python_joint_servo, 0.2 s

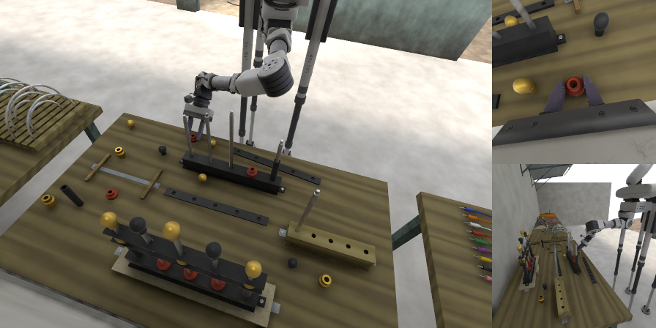R joints -17 95 121 134 147 92 -129, 620 -220 839, 72 0 -70, 0 -100 0, 36. Torso joints 665. Base. Camera 1247 164 1556, -61 -15 -78, -30 95 5
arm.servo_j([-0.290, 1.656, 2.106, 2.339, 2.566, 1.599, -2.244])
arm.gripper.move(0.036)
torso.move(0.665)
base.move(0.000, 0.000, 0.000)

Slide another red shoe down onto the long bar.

arm.servo_j([-0.293, 1.661, 2.099, 2.343, 2.560, 1.600, -2.241])
arm.gripper.move(0.026)
